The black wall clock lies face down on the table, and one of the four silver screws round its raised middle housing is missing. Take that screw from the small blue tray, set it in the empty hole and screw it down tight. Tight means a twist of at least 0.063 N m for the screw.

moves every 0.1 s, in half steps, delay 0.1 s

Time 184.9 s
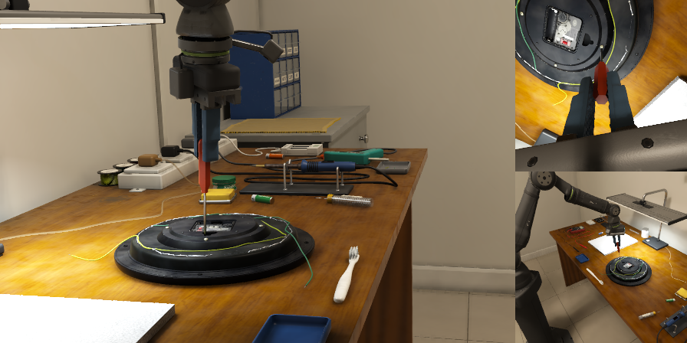C511 R481540493494599515559515421015

R497502501507382481500
R497502501507382481500
R497500501507388486500
R497500501504428491500
R500498500502472496500
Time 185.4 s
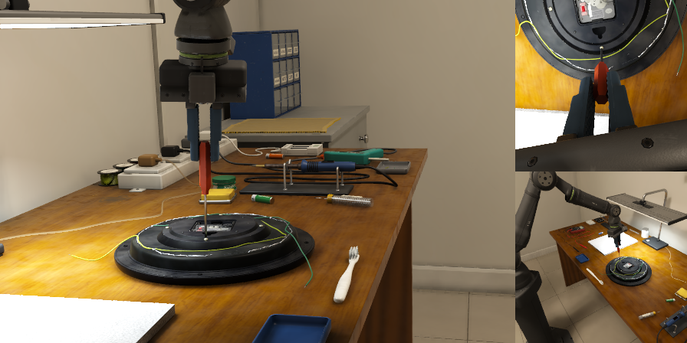C511 R481541494494599514599505509015

R500500500
hold
hold
R500502500
R500504500500502500500
R500504500499510502500
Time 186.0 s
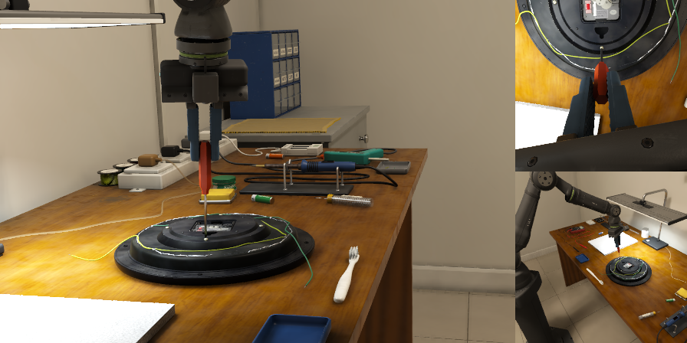C511 R481541494494599514599504514015

R501502498499514502500
R503502499500504500500
R502502501501488498500
R501502503500478496500
R499502502502480496500
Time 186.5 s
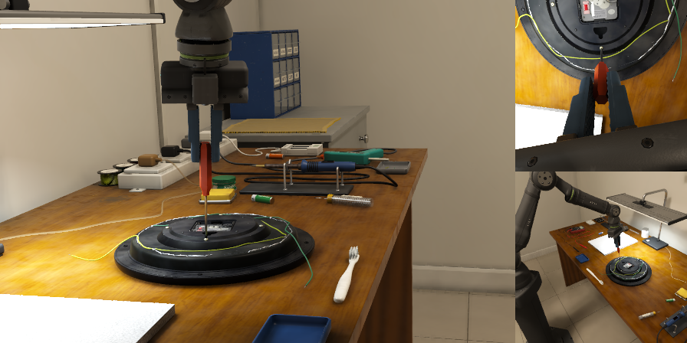C511 R481541494494599515599504512015

R500502500501496498500
R498502499499512502500
R500500500498520504500
R501500498499520502500
R501500498500506500500
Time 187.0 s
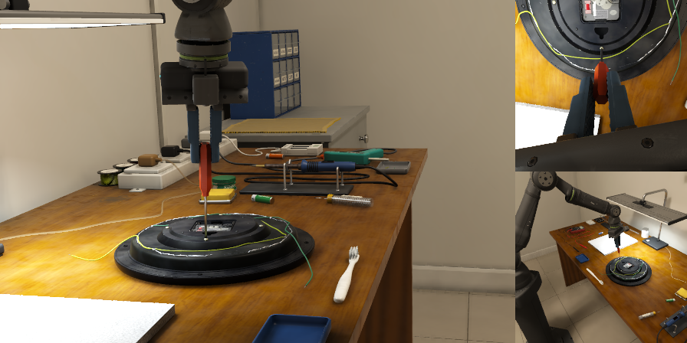C511 R481541494494599514599504512015

R501500498499488497500
R502500501499478497500
R502500501499478497500
R499500502499494497500
R497500501500512500500
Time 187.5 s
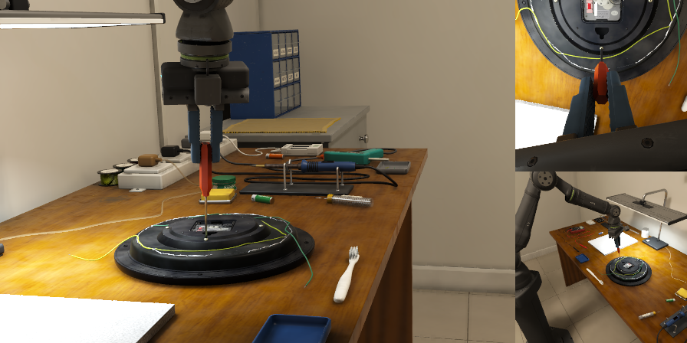C511 R481541494493599514598504520015

R498500499499522502500
R501500498500522504500
R501500498499506502500
R501500498501488498500
hold
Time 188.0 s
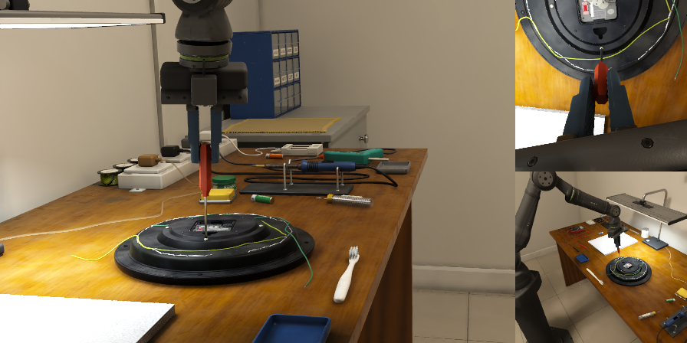C511 R481541494494599515600505509015

hold
hold
R502502501495546506500
R502502501493594514500
R503504499492618516500
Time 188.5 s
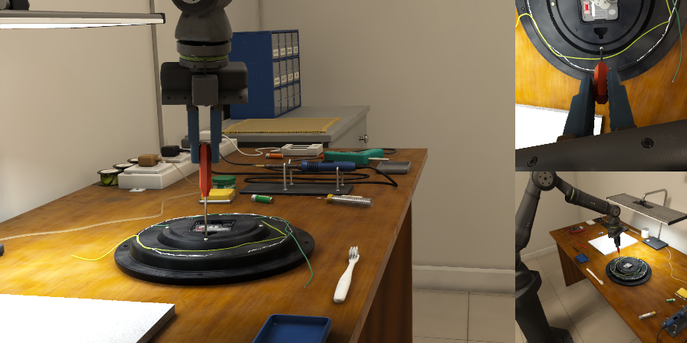C511 R481541494494599515600506503015

R503504499492622516500
R503504499491622518500
R502504496491620518500
R502504496492618516500
R500504496491622518500
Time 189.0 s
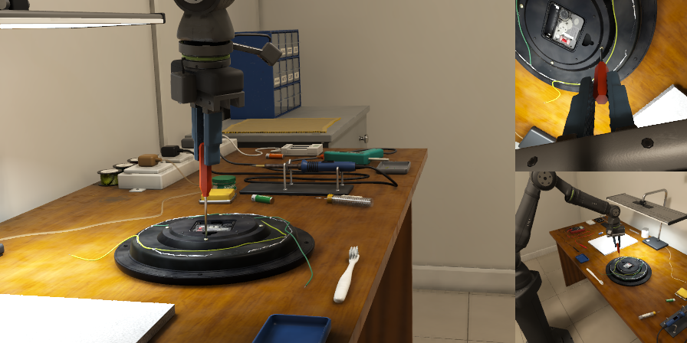C511 R481542494494599514550515415015

R501504498491624518500
R499504497491622518500
R499504497491622518500
R499504497491620518500
R498504499491620518500
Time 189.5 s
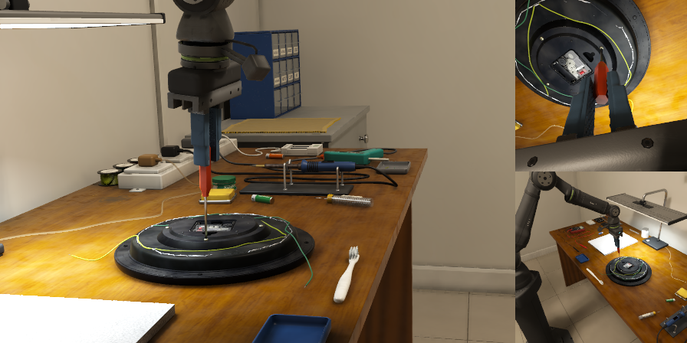C511 R481542493494599514445509417015

R496504498491622518500
R496504498491624518500
R498504499493620519500
R497504501491622518500
R497502501491620518500
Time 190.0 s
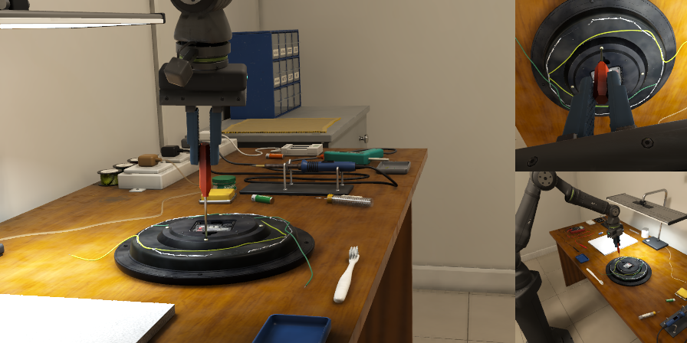C511 R481542492494599515401493509015

R496502503491622518500
R499502502493620519500
R498502504491622518500
R499502502492612516500
R499502502495574511500
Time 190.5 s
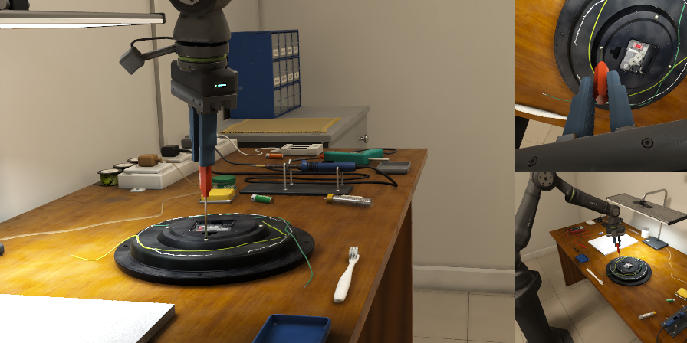C511 R480542493494599515463484592015

hold
hold
hold
R500502500501490498500
R500500500501482498500
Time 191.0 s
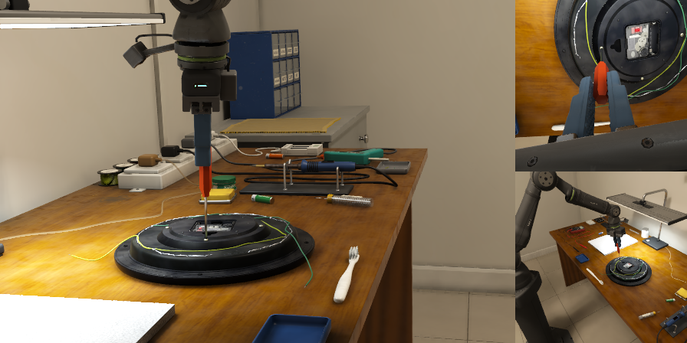C511 R480542493494599515495485599015

R500496500501486498500
R500492500499486497500
R500492500502452492500
R501496498506410487500
R501500498508388484500
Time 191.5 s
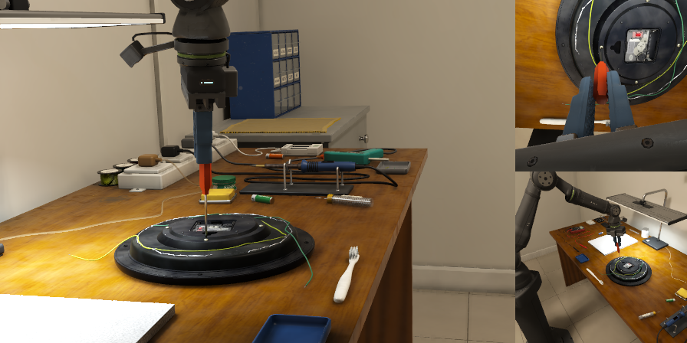C511 R480541493494599514474485595015

R501500498508384484500
R501500498506382483500
R504500497506380483500
R503500499509380482500
R502500501508382484500
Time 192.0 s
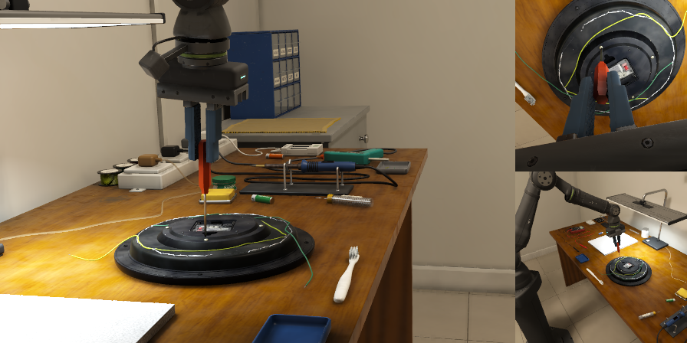C511 R480541492494599514404491525015

R502500501506384483500
R504500502507382481500
R502500501509382482500
R502500501508382484500
R502500501508382484500
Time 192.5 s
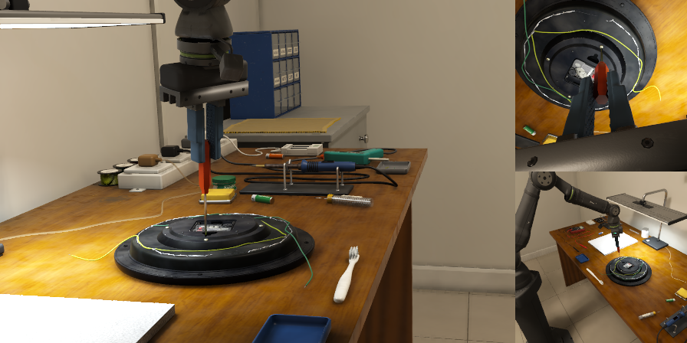C511 R481541493494599514432507427015

R501500503508384484500
R501500503507382481500
R501500503507382481500
R499500502509380482500
R498500504508382484500
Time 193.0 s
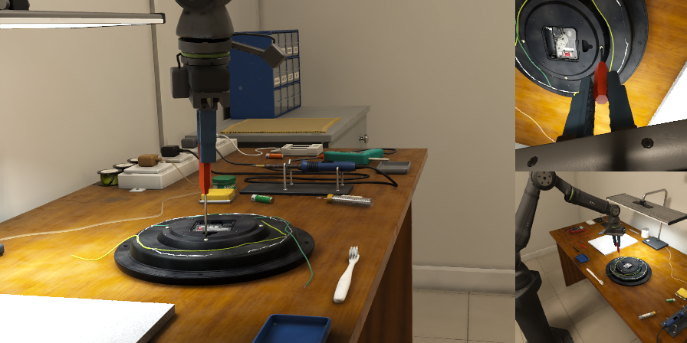C511 R481541493495599514531515406015

R497500501508380484500
R497502501508380484500
R497502501508382484500
R499500502506388483500
R499498502505428489500
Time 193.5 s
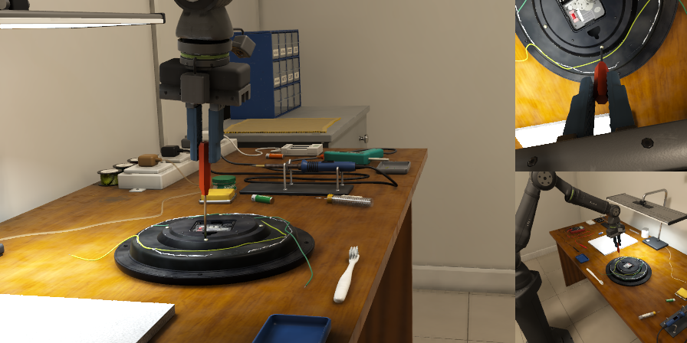C511 R481541494494599515598509482015

R498500499
hold
R500500500500500500500
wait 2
R500502500
R500504500
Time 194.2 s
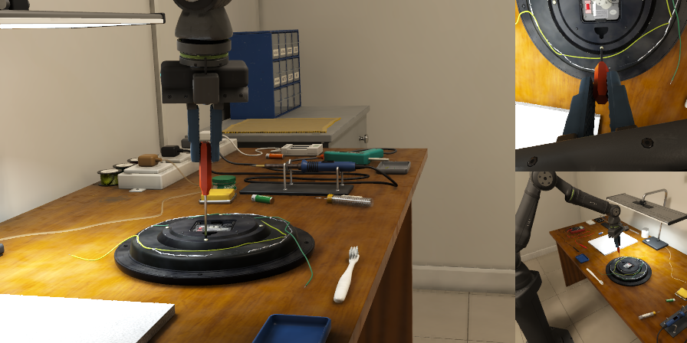C511 R481541494494599515599504514015

R500504500499508502500
R501502498499516502500
R500502500500506500500
R502502501499488497500
R501502503500478496500
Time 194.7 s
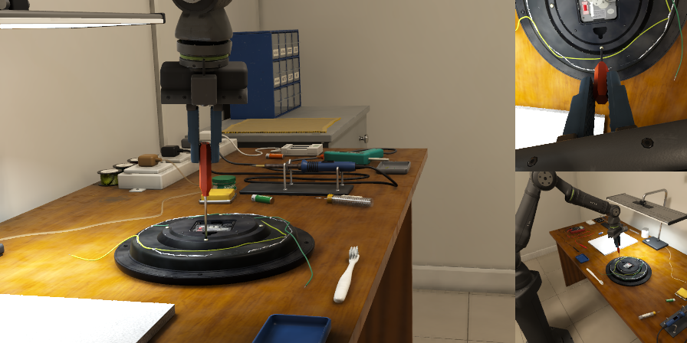C511 R481541494494599515600505509015

R500502500502480496500
R500502500501494498500
R500502500499512502500
R500502500498522504500
R501502498499520502500
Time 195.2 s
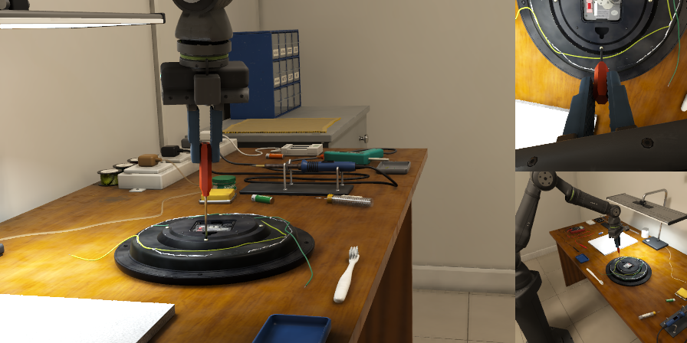C511 R481541494494599514599504516015

R501500498500504500500
R501500498499488497500
R502500501500478496500
R501500503500478496500
R499500502498494499500
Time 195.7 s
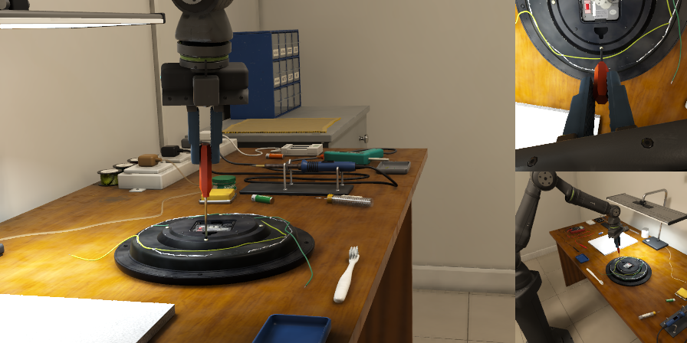C511 R481542494494599515599504516015

R499500502499514502500
R498500499501522503500
R499500497501520503500
R501500498500506500500
R500500500500490500500
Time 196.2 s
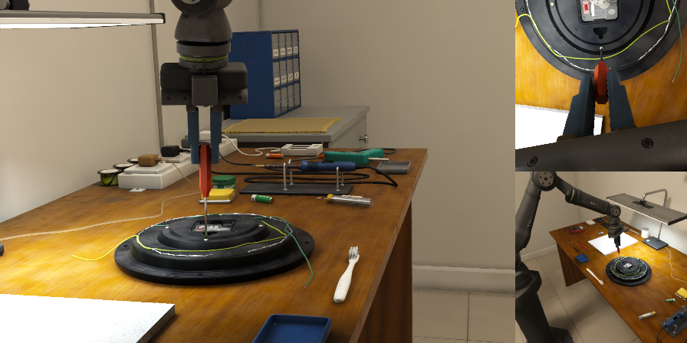C511 R481542494494599515600504509015

R502500501501488498500
hold
R500500500500498500500
hold
hold
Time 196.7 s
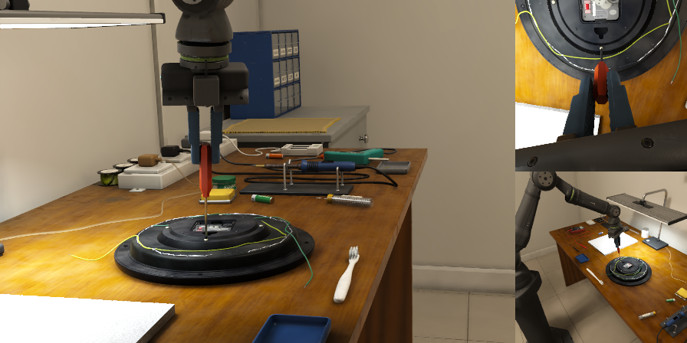C511 R481542494494599515599504514015

R500502500497546505500
R503504499494590513500
R503504499492612516500
R503504499492614516500
R503504499492616516500
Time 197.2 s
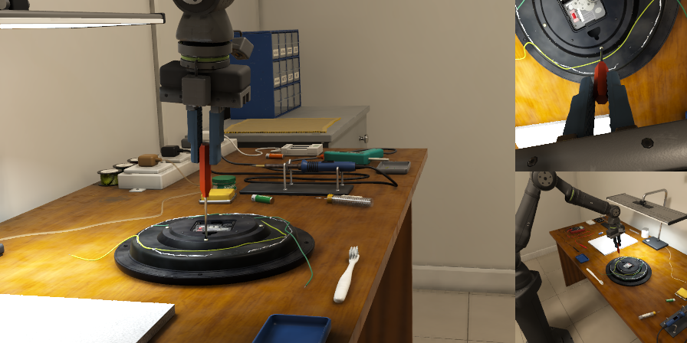C511 R481542494494599515593511466015

R504504497492614516500
R502504496492616516500
R501504498492614516500
R501504498492614516500
R501504498492606516500
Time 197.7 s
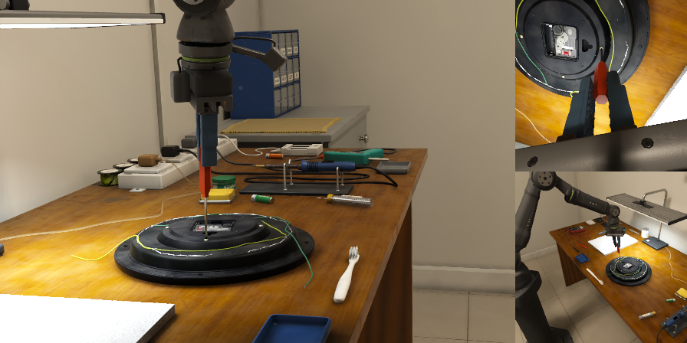C511 R481542493494599515517516403015

R501504498496568509500
R501504498498530504500
hold
hold
R500504500498526504500
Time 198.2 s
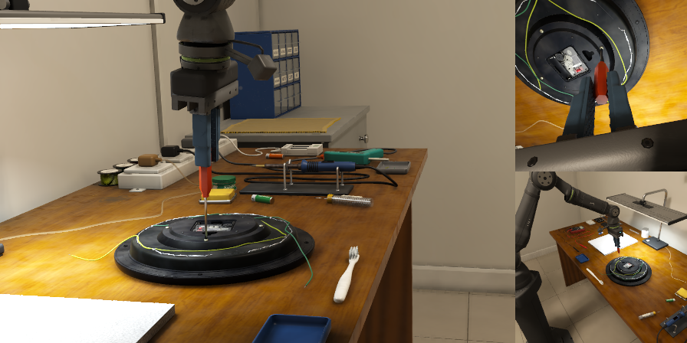C511 R481542493494599515466512407015

R500504500497548507500
R500504500497540505500
hold
hold
hold
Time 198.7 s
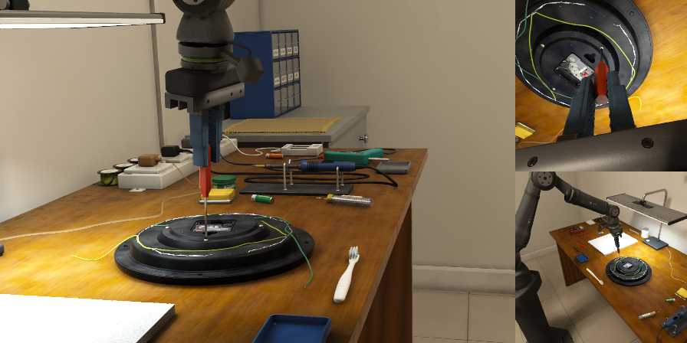C511 R481542493494599515445509417015

R500504500498528504500
R500504500497550507500
R500504500497538505500
hold
R500504500500504500500
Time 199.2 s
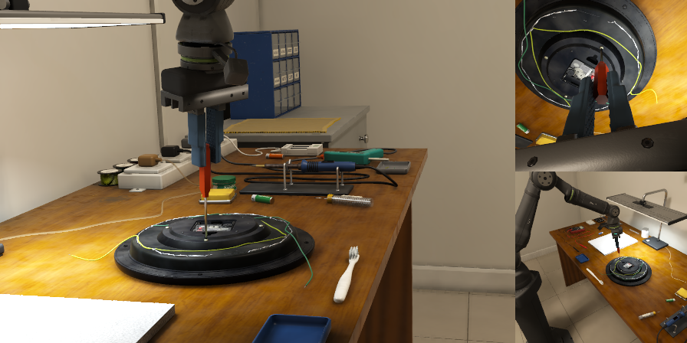C511 R481542493494599515427506432015

hold
hold
R500504500497526505500
R500504500497548507500
R500504500497540505500
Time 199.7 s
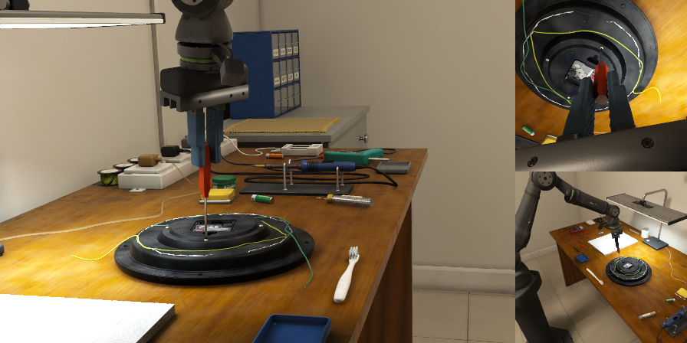C511 R481542493494599515422505438015

hold
hold
hold
R500504500497526505500
R500504500497548507500
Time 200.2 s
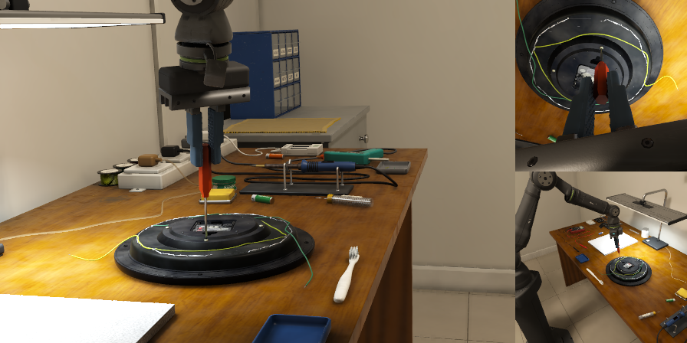C511 R481542492494599515412502453015

R500504500497540505500
hold
hold
hold
R500502500497526505500
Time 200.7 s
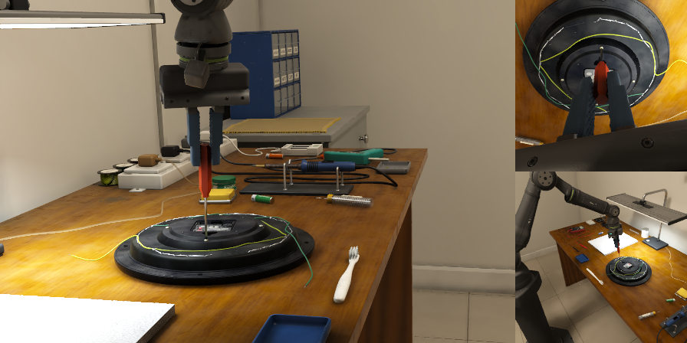C511 R481542492494599515403498475015

R499502502497550507500
R499502502497540505500
R500504500498516504500
hold
hold
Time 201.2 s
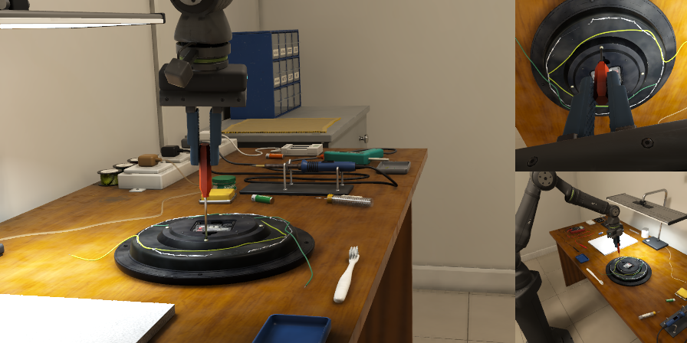C511 R481542493494599515400494499015

R499502502497518501500
R499502502496532503500
R500502500498526504500
hold
hold
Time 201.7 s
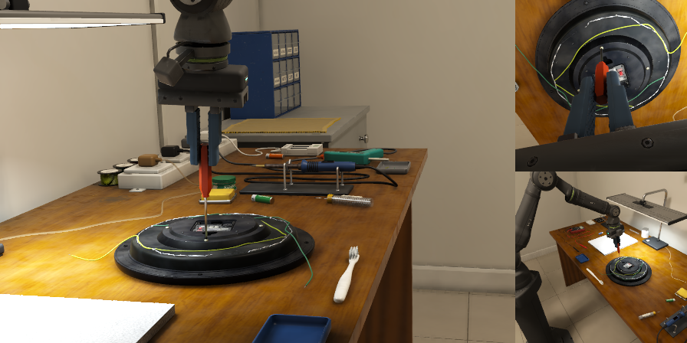C511 R481542493494599514401492514014

hold
R499502502499516502500
R499502502497532505500
R499502502498526504500
hold
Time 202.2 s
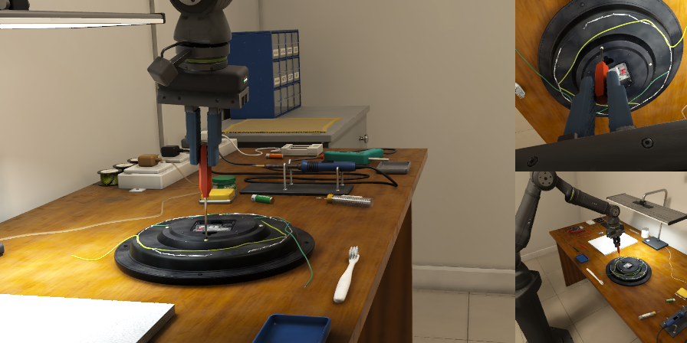C511 R481542493494599514404491525014

R500502500500502500500
hold
R500502500500502500500
R500502500499510502500
R500502500499518502500
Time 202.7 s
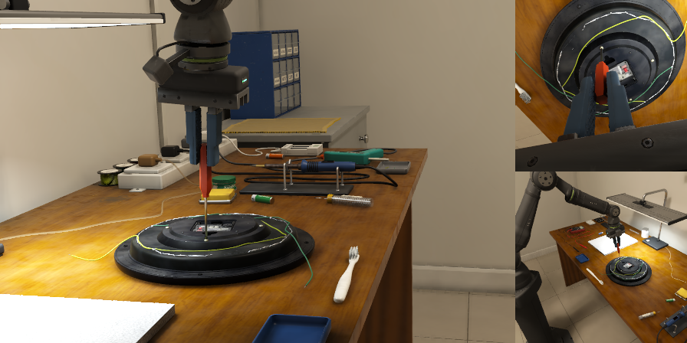C511 R481542493494599514405490530014

R500502500499514502500
hold
hold
R500502500501492498500
R500500500502480496500
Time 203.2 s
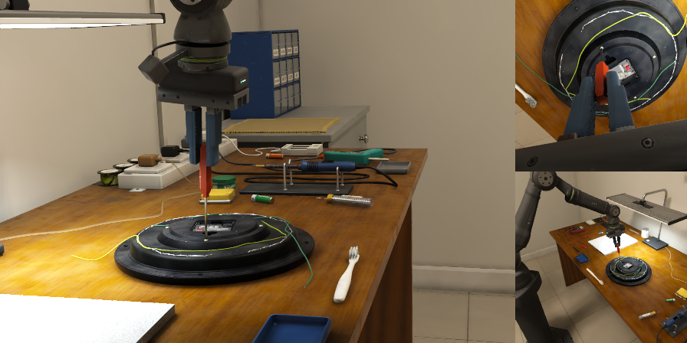C511 R480542493494599514407489536014

R502498501502476496500
R502496501501478498500
R503494499501484498500
R501494498502486496500
R499496497502486496500
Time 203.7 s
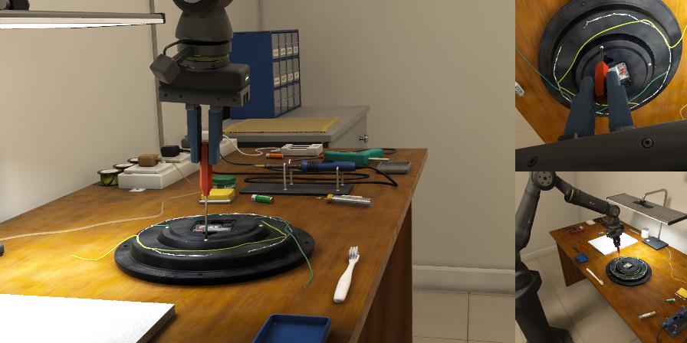C511 R481541492494599514402491519014

R500496500501486498500
R500490500501488498500
R501486498501490498500
R501490498
R500496500500498500500
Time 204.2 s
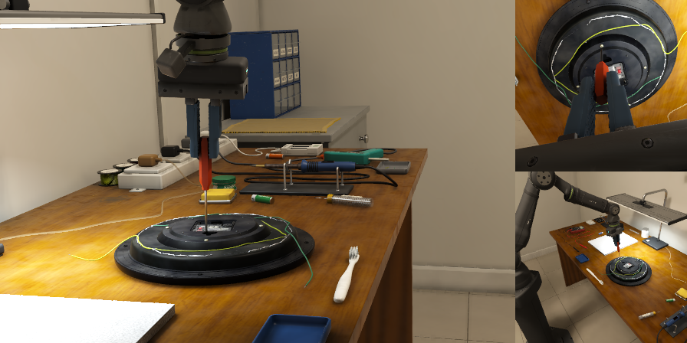C511 R481539492494599515401493508014

hold
R500500500
R504498502498500499508
R513490506491504496500
R528482516484508492500
R553484532474514490500
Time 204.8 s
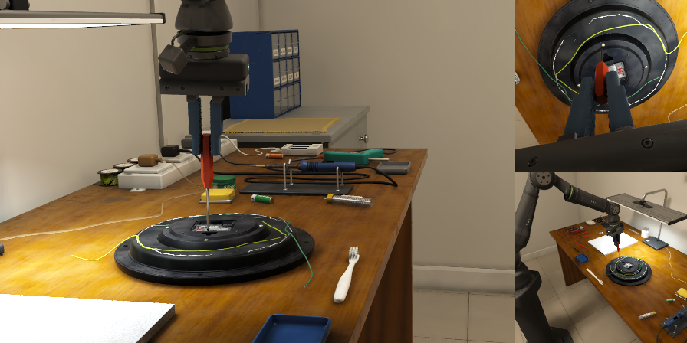C511 R482538493496599512401495509014

R577494547467516491500
R587506555466516492500
R590512557467514495500
R587518558470514499500
R585522559472512502500
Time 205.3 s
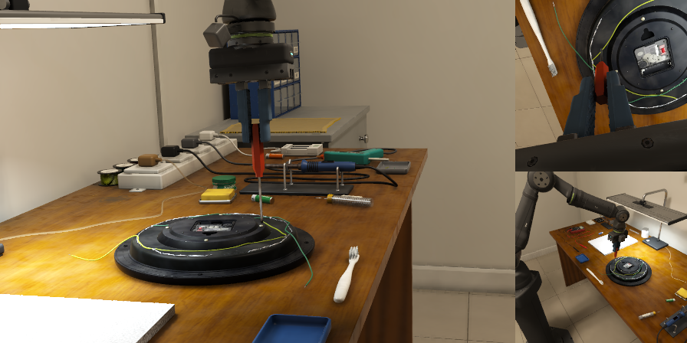C511 R501537504502599485403505522014

R579526556473512505500
R581530557474512507500
R580532555473514509500
R577536553473514514500
R570544552472516517500
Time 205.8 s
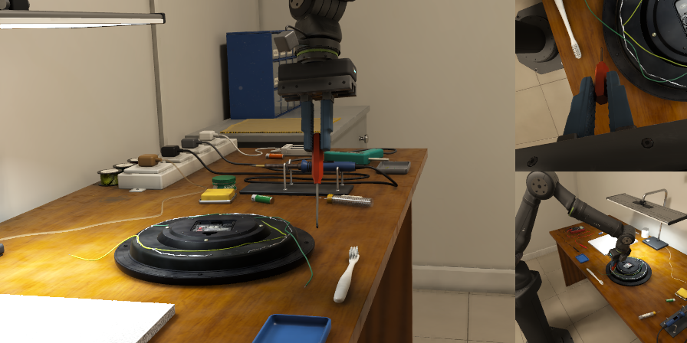C511 R522544518493592462405506531014

R560548545472516520500
R542544534482510514500
R523534518
R506522505500500500500
R504516502
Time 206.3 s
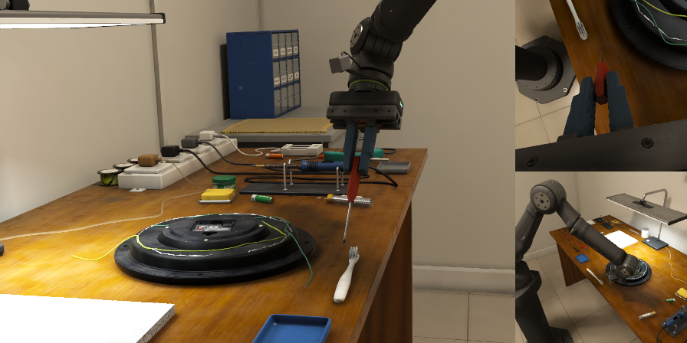C511 R535555528477582447408500540014

R505514509505500498500
R508516520512500495500
R512526530519500494500
R514534536522500491500
R516540536525500490500
